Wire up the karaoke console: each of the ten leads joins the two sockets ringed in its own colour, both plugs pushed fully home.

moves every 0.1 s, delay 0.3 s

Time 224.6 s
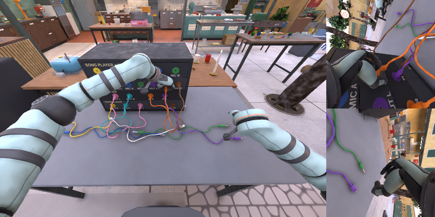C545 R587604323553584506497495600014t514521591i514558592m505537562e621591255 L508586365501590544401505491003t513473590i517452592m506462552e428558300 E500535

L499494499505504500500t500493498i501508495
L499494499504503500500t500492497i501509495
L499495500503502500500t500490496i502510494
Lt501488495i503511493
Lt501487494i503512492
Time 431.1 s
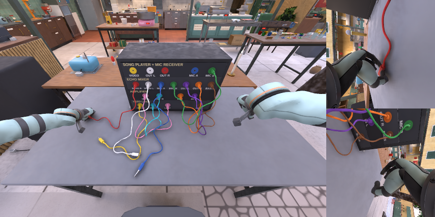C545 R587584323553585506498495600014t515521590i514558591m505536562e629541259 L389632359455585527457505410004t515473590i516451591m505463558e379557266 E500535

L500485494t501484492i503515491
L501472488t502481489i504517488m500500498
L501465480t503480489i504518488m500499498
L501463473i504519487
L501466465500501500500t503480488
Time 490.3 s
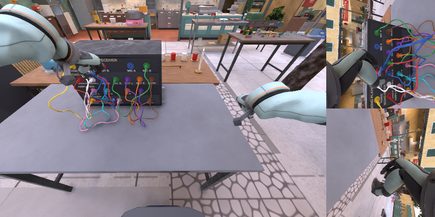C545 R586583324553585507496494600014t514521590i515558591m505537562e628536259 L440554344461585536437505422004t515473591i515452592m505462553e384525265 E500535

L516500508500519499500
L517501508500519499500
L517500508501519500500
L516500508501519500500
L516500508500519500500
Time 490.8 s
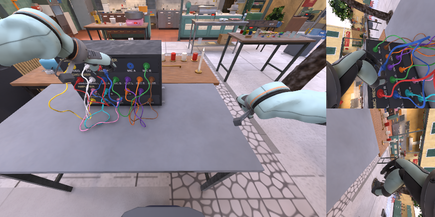C545 R586583324553585507496494600014t514521590i515558591m505537562e628536259 L449555349477585548414505450004t515473591i515452592m505462553e385529268 E500535

L516501508500519500500
L516502510500519500500
L515503512501518500500
L511508517501512500500
L505513523500507500500
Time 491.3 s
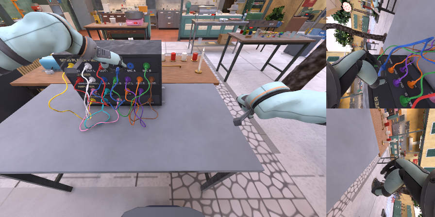C545 R586583324553585507496494600014t514521590i515558591m505537562e628536259 L459556355496585553401505484004t515473591i515452592m505462553e389534276 E500535

L502515524
L500513520
L499507511
hold
hold
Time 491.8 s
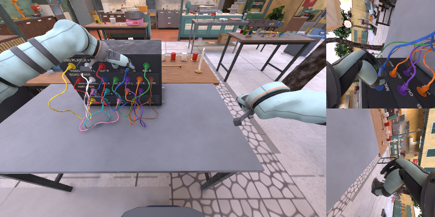C545 R586583324553585507496494600014t514521590i515558591m505537562e628536258 L464563366505585552400505500004t515473591i515452592m505462553e398541286 E500535

hold
hold
hold
L500499501
L500498503
L500498503
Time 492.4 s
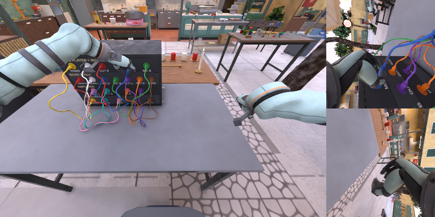C545 R586583324553585507496494600014t514521590i515558591m505537562e628536258 L463564368504585553400505500004t515473591i515452592m505462553e400542287 E500535

L500499504
L500499504
L500498504
L500498503
L500498503
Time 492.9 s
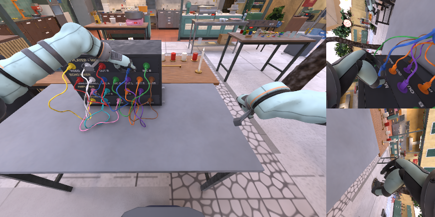C545 R586583324553585507496494600014t514521590i515558591m505537562e628536258 L464564370504585553400505500004t515473591i515452592m505462553e402543289 E500535

L499497503
L500497503
L500497503
L500497502
hold
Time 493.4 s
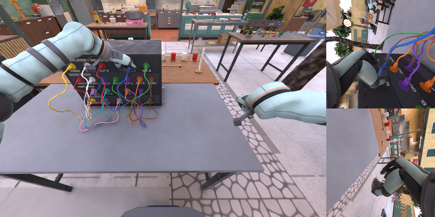C545 R586583324553585507496494600014t514521590i515558591m505537562e628536258 L464564373504585553400505500004t515473591i515452593m505462553e404543290 E500535

hold
L499498502
L499498504t504477484i506521482
L499498506t504476484i506522482
L498499506i506522481
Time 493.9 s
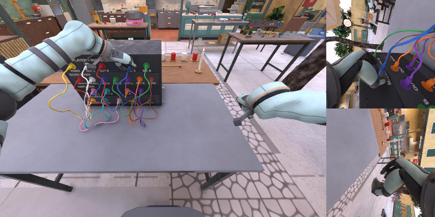C545 R586583324553585507496494600014t514521590i515558591m505537562e628536259 L464563374504585553400505500004t515473591i515452592m505462553e405543291 E500535

L498499505t503475483i506522482
L497499504
L497500505
L497500507
L497501507
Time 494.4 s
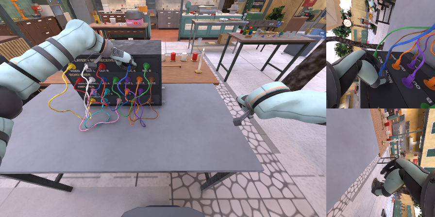C545 R586584324552585507496494600014t514521590i515558591m505537562e627536259 L463563377505585553400505500004t517474592i515452592m505462553e407543293 E500535

L497501506
L497501506
L497502507
L497501507
L497501507t498476482
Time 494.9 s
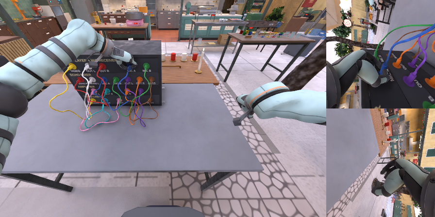C545 R586584324552585507496494600014t514521590i515558591m505537562e627536260 L463563379505585553400505501003t520473592i515452591m505462553e409543295 E500535

L496501506
L496501506
hold
hold
hold
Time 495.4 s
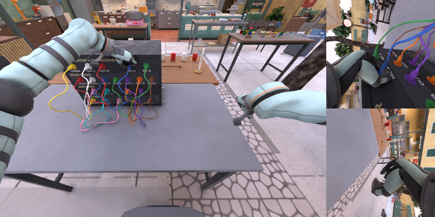C545 R586584324552585507496494600014t514521590i515558591m505537562e627536260 L463563381505585553400505501003t520473591i515452591m505462553e412543296 E500535

L497502501t499486493i503513493
L497502498t500500501i500501500
L497502497t500501500i500499500
Lt500502500i500498500
Lt501503500i500498500
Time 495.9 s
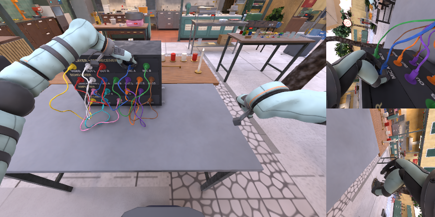C545 R586584324552585507496494600014t514521590i515558591m505537562e627536260 L463563382505584553400505500003t520473592i515452592m505462553e412543296 E500535

L499499498t501504500i500498500
Lt498507499i499492499m500501503
Lt496504499i499491499m500500505
Lt495502499i499494499m500500505
L500495496i499499500m500500505
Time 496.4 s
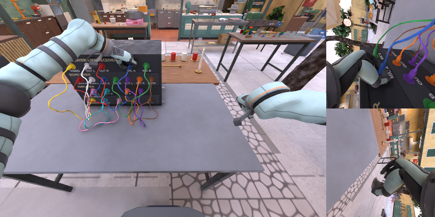C545 R586583324553585507496494600014t514521590i515558591m505537562e628536258 L463563380504585553400505500008t520476592i515449592m505462553e410543294 E500535

L499485490t498499500i500501501m500500504e496491497
L499478481500498500500m500501504e487486490
L499479470500493500500
L499483463500489500500t499500500
L498489458500486500500
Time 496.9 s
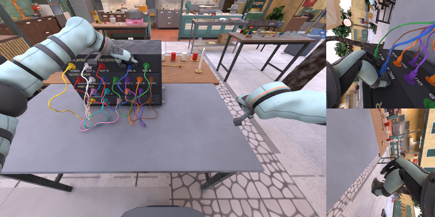C545 R586583323553585507496494600014t514521590i515558591m505537562e628536258 L463561378504585553400505500015t515480591i514442591m505463560e409541293 E500535

L494493459500484499500
L486497466499483499500
L478499472499482500500
L473500478499482500500
L470502481499482500500
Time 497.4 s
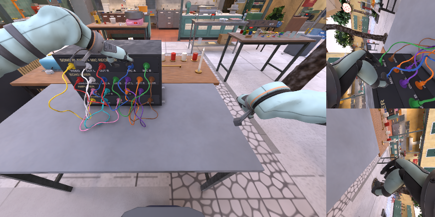C545 R586583324553585507496494600014t514521590i515558591m505537562e628536258 L461553359492584554403505478014t514479591i514442592m505464562e394533280 E500535

L469502481500482500500
L468502481500483500500
L468502482499483500500
L468503482499482500500
L468504482500482501500
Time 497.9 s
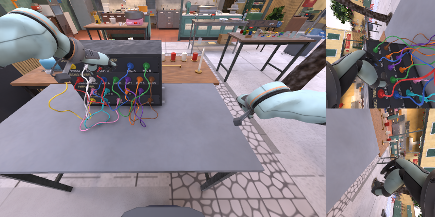C545 R586583324553585507496494600014t514521590i515558591m505537562e628536259 L446554347475584548416506446014t514479591i514442592m505464562e383528265 E500535

L467506481500482501500
L466508480499482500500
L464510480499482500500
L463512479500482500500
L462513479500482500500
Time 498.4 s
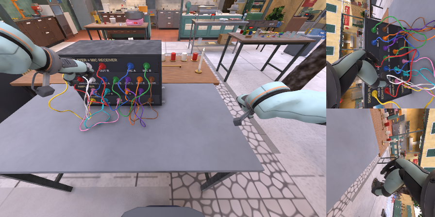C545 R586583324553585507496494600014t514521590i515558591m505537562e628536259 L427557337461584537438506421014t514479591i514442592m505464562e377527252 E500535

L461515479499483501500
L461516478499483501500
L461516478500482500500
L464515480500483500500
L470512483500486500500
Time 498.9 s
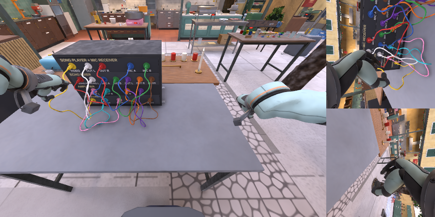C545 R586583324553585507496494600014t514521590i515558591m505537562e628536259 L406565326451585521468505405014t514479591i514442592m505464562e373528237 E500535

L479508488500490500500
L490503494
L498499498
hold
hold
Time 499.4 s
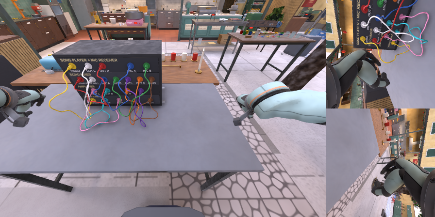C545 R586583324553585507496494600014t514521590i515558591m505537562e628536259 L388573316448585507496506400014t514479591i514442592m505464562e373527226 E500535

hold
hold
L501498499
hold
hold
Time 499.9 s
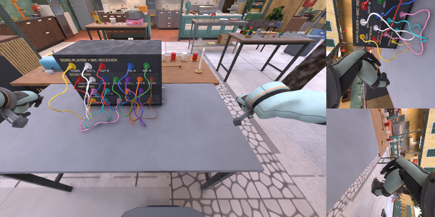C545 R586583324553585507496494600014t514521590i515558591m505537562e628536259 L387573316447585507496506400014t514479591i514442592m505464562e373527225 E500535

hold
hold
hold
hold
hold
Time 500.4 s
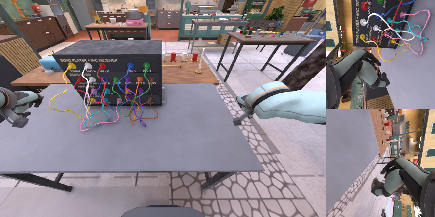C545 R586583324553585507496494600014t514521590i515558591m505537562e628536259 L387573316447585507496506400014t514479591i514442592m505464562e373527225 E500535

done
